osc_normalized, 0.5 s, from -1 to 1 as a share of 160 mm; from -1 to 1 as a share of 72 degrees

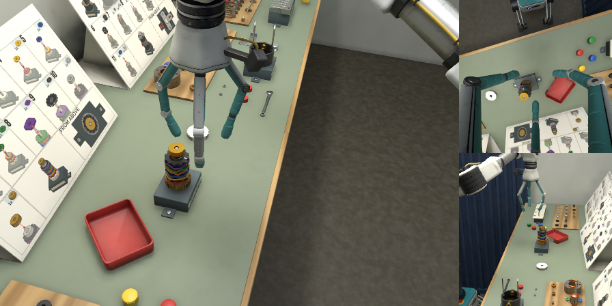R 552 -66 208, -1 0 -100, 66 75 0, 77, tips 0 -44 200, 39 23 200, -40 23 200. Base. Camera 377 392 643, 19 -70 -68, -95 -31 5

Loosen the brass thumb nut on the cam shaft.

[0.237, -0.172, -0.109, 0.000, -0.003, -0.118, 0.31, 0.000, 0.010, 0.000, -0.013, -0.005, -0.001, 0.013, -0.012, -0.001, 0.000, 0.000, 0.000]
